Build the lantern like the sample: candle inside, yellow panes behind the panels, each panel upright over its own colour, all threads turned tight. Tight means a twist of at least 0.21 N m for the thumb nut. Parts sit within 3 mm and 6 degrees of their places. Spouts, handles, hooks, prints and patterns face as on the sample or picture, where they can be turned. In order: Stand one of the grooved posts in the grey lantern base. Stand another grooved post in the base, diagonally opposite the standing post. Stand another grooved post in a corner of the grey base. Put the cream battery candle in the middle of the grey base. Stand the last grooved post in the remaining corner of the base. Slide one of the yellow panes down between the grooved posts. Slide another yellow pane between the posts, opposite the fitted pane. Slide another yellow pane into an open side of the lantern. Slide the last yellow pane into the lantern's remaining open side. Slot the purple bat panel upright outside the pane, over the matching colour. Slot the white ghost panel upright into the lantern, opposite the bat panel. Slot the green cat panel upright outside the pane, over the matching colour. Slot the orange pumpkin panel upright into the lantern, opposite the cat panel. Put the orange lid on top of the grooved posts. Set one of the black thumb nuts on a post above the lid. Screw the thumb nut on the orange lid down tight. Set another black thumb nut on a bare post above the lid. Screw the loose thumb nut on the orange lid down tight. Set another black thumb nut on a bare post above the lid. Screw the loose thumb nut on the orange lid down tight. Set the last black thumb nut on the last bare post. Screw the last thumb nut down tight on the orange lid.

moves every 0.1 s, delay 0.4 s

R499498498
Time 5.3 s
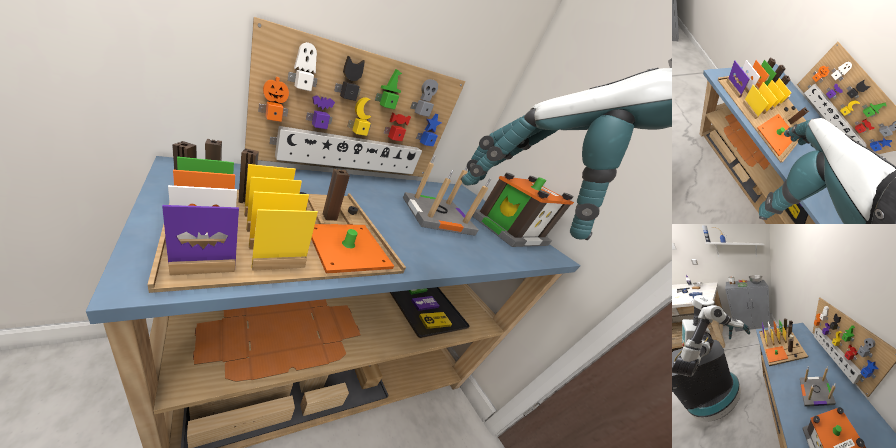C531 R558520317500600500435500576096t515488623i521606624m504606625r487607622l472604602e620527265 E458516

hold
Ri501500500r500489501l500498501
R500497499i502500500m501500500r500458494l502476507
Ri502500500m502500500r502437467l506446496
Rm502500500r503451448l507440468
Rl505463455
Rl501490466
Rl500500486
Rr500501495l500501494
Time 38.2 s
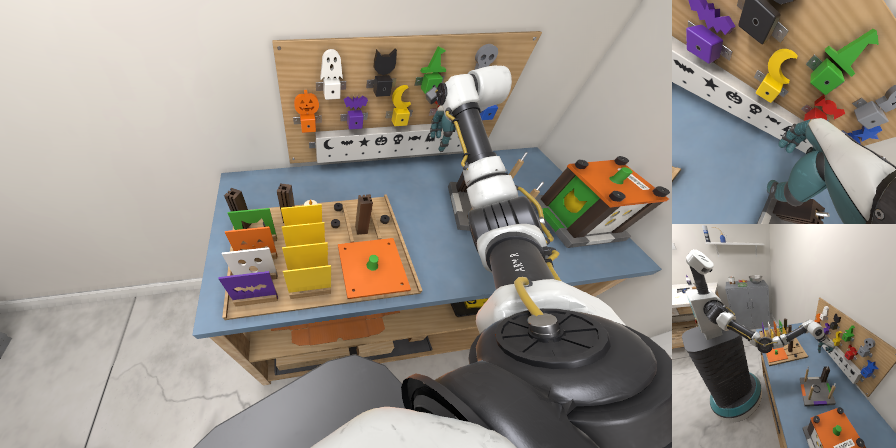C551 R576611421501600499499501600051t515514624i523580625m506580625r490540566l479539560e572588321 E471549

R448499483500488500500
R446501483500487500500
R446502483500486500500
R446502483500487500500
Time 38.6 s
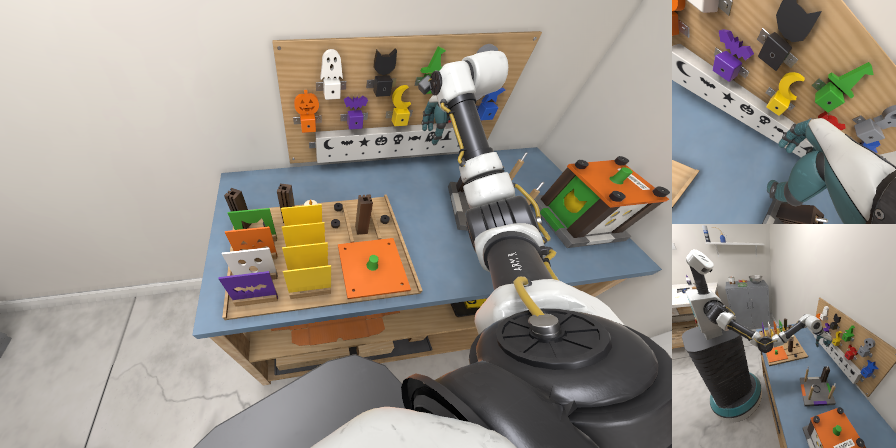C551 R564605417501600500489500599051t515514624i523580625m506580625r490540566l479539560e570590320 E471549

R446501482500487500500
R446501482500487501500
R446501483499487501500
R446501483499487500500
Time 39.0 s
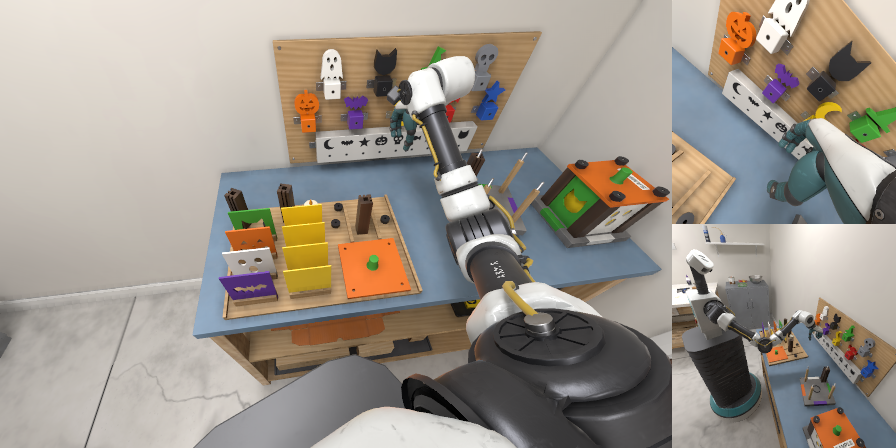C551 R541606410501600500470500595051t515514624i523580625m506580625r490540566l479539560e562597319 E471549

R446501483500487500500
R446501483500487500500
R446501482500487500500
R446501483500487500500
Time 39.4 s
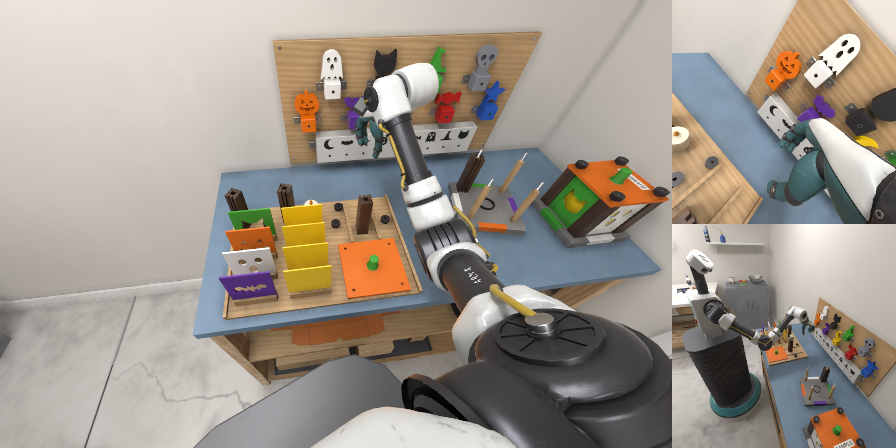C551 R519607404501600500453501588051t515514624i523580625m506580625r490540566l479539560e547603319 E471549

R447502483500487500500
R447502483500487501500
R447501483500487501500
R447501483500487500500
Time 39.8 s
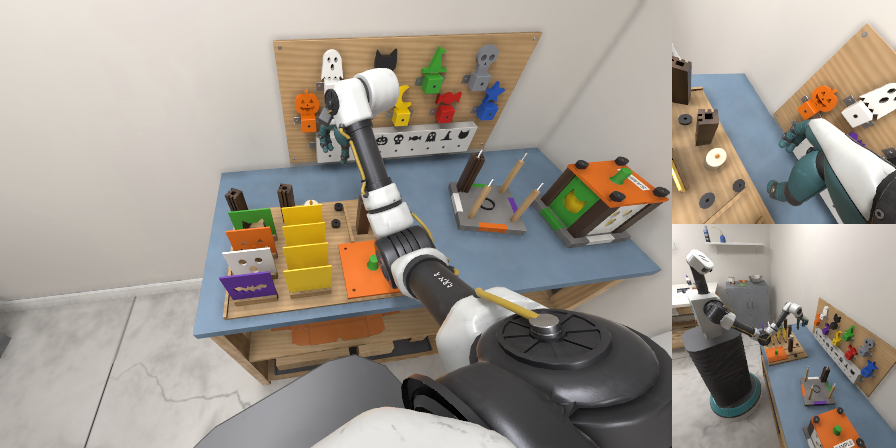C551 R497609397501600500437501578051t515514624i523580625m506580625r490540566l479539560e530605317 E471549

R447501483500487500500
R447502483500488500500
R447501483500487501500
R446501482500487501500
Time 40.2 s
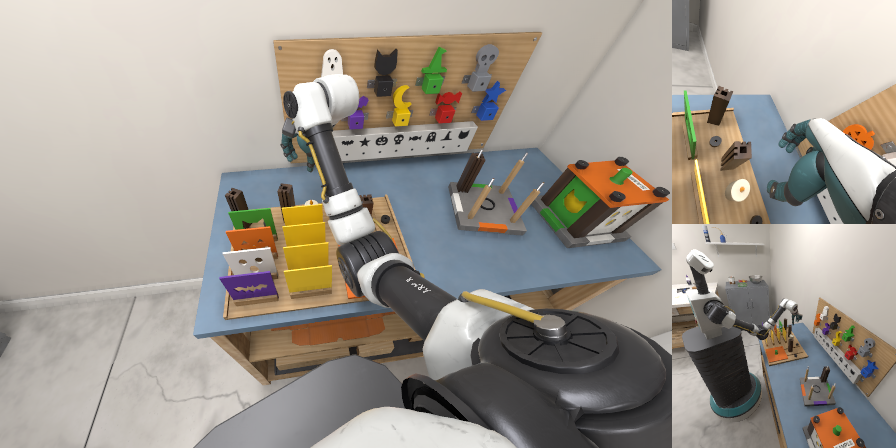C551 R475610390501600500424500564051t515514624i523580625m506580625r490540566l479539560e513604313 E471549

R448501483500488500500
R455503485500489500500
R464504488501491501500
R479508492501495501500
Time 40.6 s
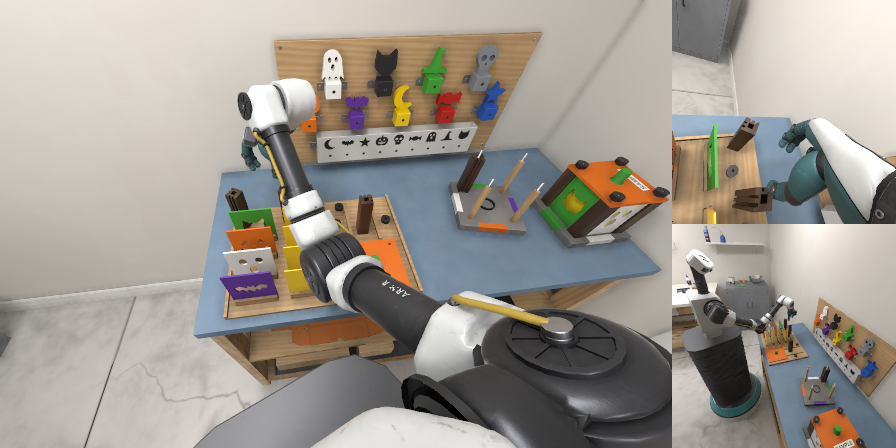C551 R452611384500600500413500549051t515514624i523580625m506580625r490540566l479539560e498599309 E471549

R491510496500498500500
R498510498
R499507499
R500505499
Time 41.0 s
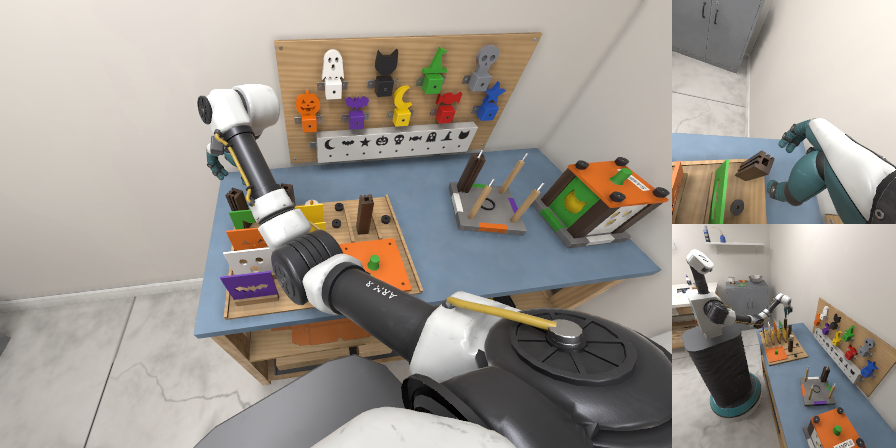C551 R438614379500600500407500538051t515514624i523580625m506580625r490540566l479539560e491595306 E471549

R500502498
hold
hold
hold
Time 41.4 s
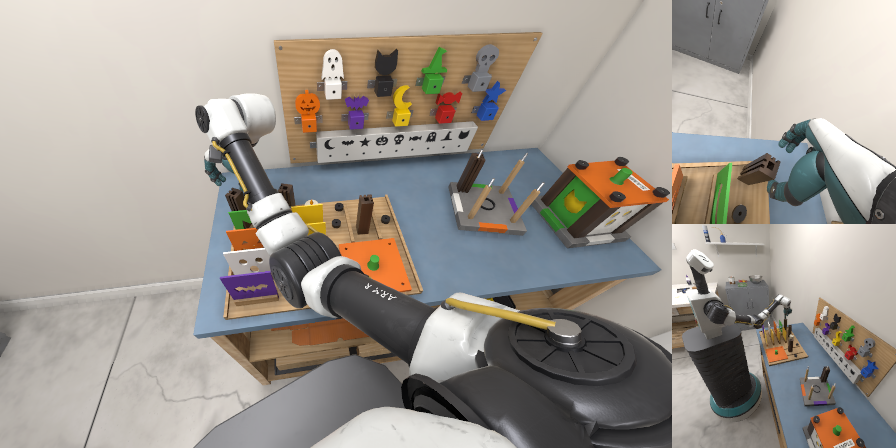C551 R437618379500600500407500537051t515514624i523580625m506580625r490540566l479539560e491596305 E471549

R499506499t500505500i500495500m500495500
R499513499501500501500
R499517499t500505500i500495500m500495500
R499515499t500504500i500495500m500495500
R500514499t500504500i500496500m500495500
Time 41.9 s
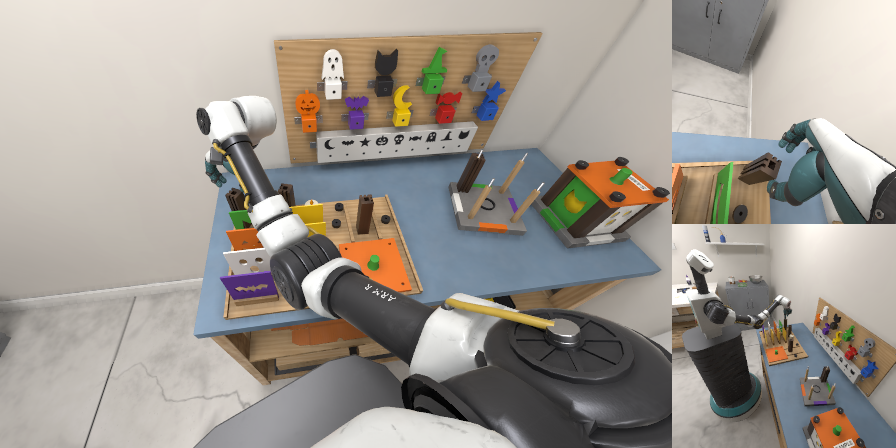C551 R437619379500600500407500537051t515514624i523579625m506579625r490540566l479539560e491596305 E471549

R500513499t500504500i500496500m500495500
R500508499t500504500i500496500m500495500
Rt500504500i500496500m500495500
Rt500501500i500496500m500495500
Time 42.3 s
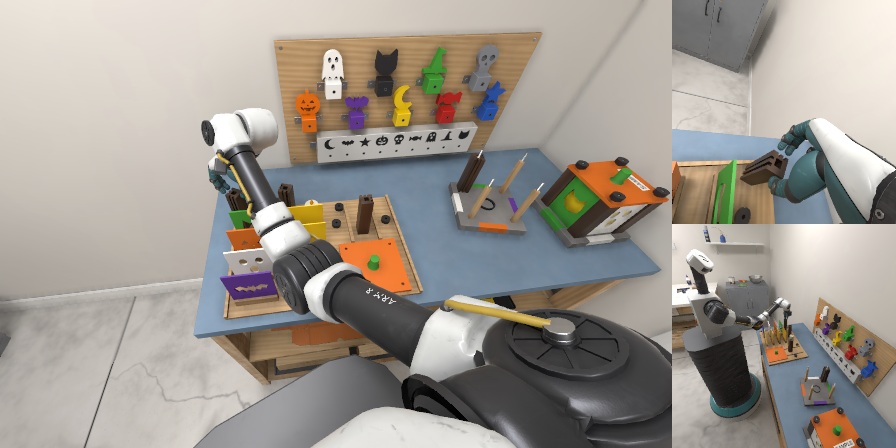C551 R437626379499600500407499537037t515520624i523572625m506572625r490540566l479539560e492599304 E471549

Rt500499500i500495500m500500499
Rt500508498i500498499m500497498l500500499
Rt501518496i499496499m500494498r500500498l500500498
Rt502523494i499493498m500491497r500500497l501500497
